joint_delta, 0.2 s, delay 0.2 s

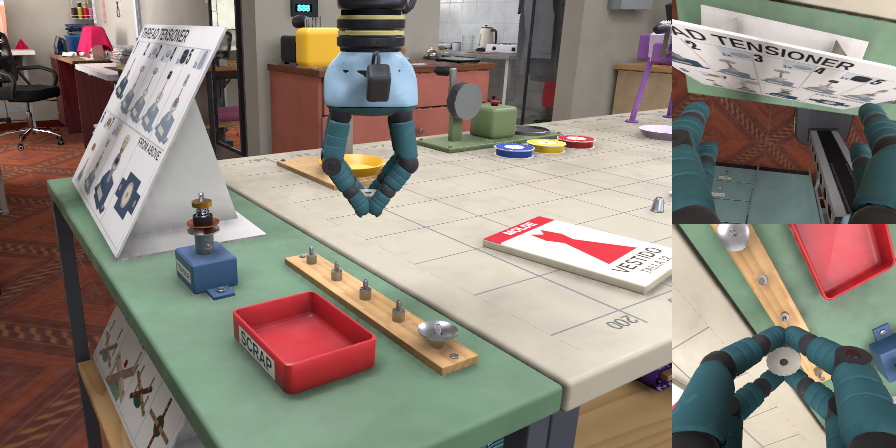R joints 104 32 -105 84 102 -83 -92, 531 -141 114, 0 0 -100, -80 61 0, 0, tips 19 -5 131, 19 7 132, -19 6 131, -19 -6 130. L joints 144 42 -130 75 -55 101 -68, 498 312 330, 0 0 -100, 0 -100 0, 112, tips 19 66 131, 19 -66 131, -19 -66 131, -19 66 131. Torso joints 643. Camera 151 -556 272, 60 73 -32, 77 -63 0

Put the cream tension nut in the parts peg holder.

R462503486509470539507500t499505498i500491496m500494498r500505498
